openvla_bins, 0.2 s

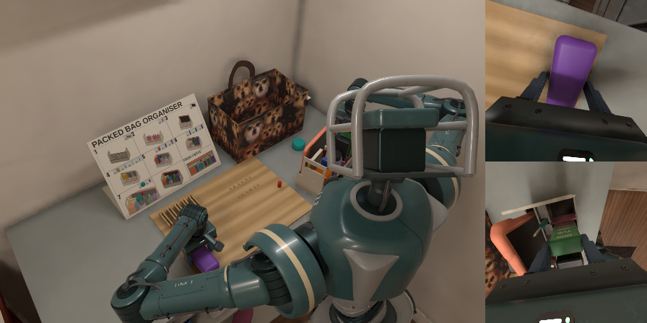R 390 -93 1419, 2 70 71, 80 42 -43, 55. L -136 295 1210, -1 69 72, -77 45 -45, 71. Base. Camera 1102, 1 -70 -72

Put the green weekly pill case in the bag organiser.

129 135 136 128 128 128 106 128 130 129 128 128 128 165 128 128 128
